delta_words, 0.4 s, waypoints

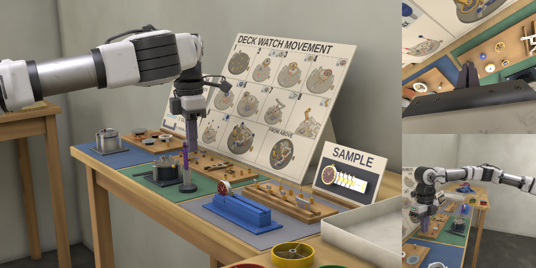R -41 408 1503, 0 100 0, 25 0 -97, 3. Base. Camera 1281, -1 25 97, 100 5 0

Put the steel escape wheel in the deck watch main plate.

R left 9 up 30 near 22 close 3
